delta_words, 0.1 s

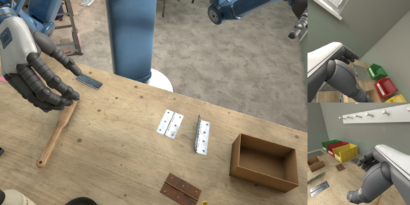R -177 429 386, 67 74 -9, 14 -24 -96, 94, tips 21 8 177, 30 124 178, 6 124 178, -18 125 173, -39 130 154. L 522 375 542, -37 24 -90, -92 1 38, 136, tips 21 15 175, 30 -148 177, 6 -149 178, -18 -150 173, -40 -147 146. Camera 631, 5 79 61, 100 -7 0

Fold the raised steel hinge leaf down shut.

R right 25 down 3 away 1 tipaway 1 ccw 5 tipleft 8 close 19t500511500i500490500m500490500r500490500l500492501 L right 0 tipaway 0
